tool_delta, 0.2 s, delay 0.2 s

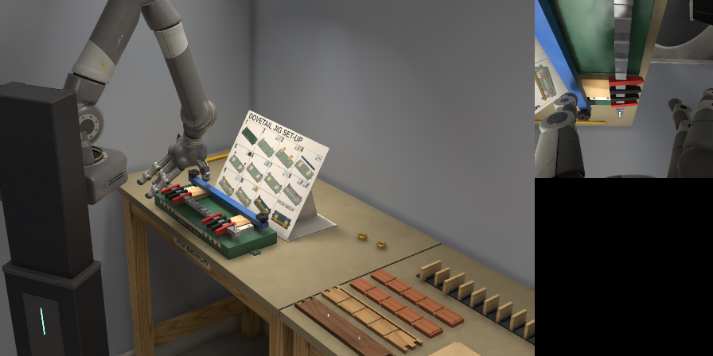R -263 936 2086, -26 91 32, -81 -3 -58, 152, tips 0 -93 176, 30 125 157, 0 90 178, -30 123 159. Base. Camera 1053, 0 40 91, 100 0 0

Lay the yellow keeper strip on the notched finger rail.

R473479499500500500476t500516500i500500500m500482500r500502498 B500500500
